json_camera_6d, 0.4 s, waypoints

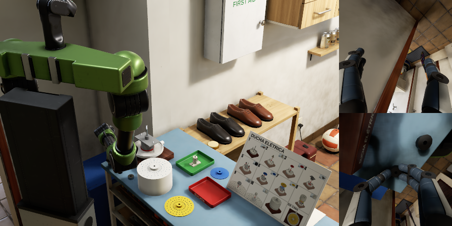R -292 260 2102, 5 89 46, -28 46 -85, 14, tips 0 -17 144, 12 15 146, -12 13 146. L -836 -43 2183, -20 56 81, -37 72 -59, 126, tips 0 75 145, 12 -74 147, -12 -74 147. Base. Camera 2129, -2 -87 -49
{"right": {"position": [-0.292, 0.260, 2.102], "rotation": [0.960, 0.089, -0.266, -0.277, 0.456, -0.846], "gripper": 0.014, "thumb": [0.000, -0.017, 0.144], "index": [0.012, 0.015, 0.146], "middle": [-0.012, 0.013, 0.146]}, "left": {"position": [-0.836, -0.043, 2.183], "rotation": [0.909, 0.412, -0.065, -0.368, 0.721, -0.587], "gripper": 0.126, "thumb": [0.000, 0.075, 0.145], "index": [0.012, -0.074, 0.147], "middle": [-0.012, -0.074, 0.147]}, "base": [0.000, 0.000, 0.000]}

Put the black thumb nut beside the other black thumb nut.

{"right": {"position": [-0.292, 0.260, 2.103], "rotation": [0.960, 0.090, -0.266, -0.277, 0.457, -0.845], "gripper": 0.025, "thumb": [0.000, -0.024, 0.144], "index": [0.012, 0.023, 0.146], "middle": [-0.012, 0.022, 0.146]}, "left": {"position": [-0.836, -0.044, 2.183], "rotation": [0.909, 0.412, -0.064, -0.368, 0.721, -0.587], "gripper": 0.126, "thumb": [0.000, 0.075, 0.145], "index": [0.012, -0.074, 0.147], "middle": [-0.012, -0.074, 0.147]}, "base": [0.000, 0.000, 0.000]}
